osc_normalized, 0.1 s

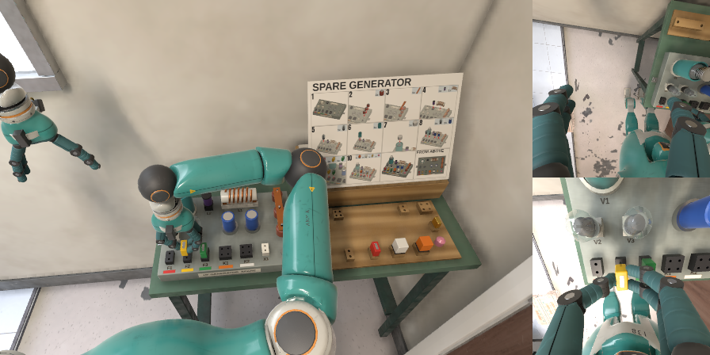R 380 -19 923, 0 0 -100, -7 -100 0, 9, tips 0 -13 144, 12 13 146, -12 14 146. L 507 216 1109, 0 0 -100, 0 -100 0, 126, tips 0 75 145, 12 -74 147, -12 -74 147. Base. Camera -43 -159 1621, 65 -10 -75, -17 -99 -1

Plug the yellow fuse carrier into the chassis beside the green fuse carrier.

[0.001, 0.002, -0.010, -0.022, -0.003, -0.007, 1.00, 0.000, 0.000, 0.000, 0.000, 0.000, 0.000, 0.000, 0.000, 0.000, 0.000, 0.000, 0.000, 0.000, 0.000, 0.000, -1.00, 0.000, 0.000, 0.000, 0.000, 0.000, 0.000, 0.000, 0.000, 0.000, 0.000, 0.000, 0.000]
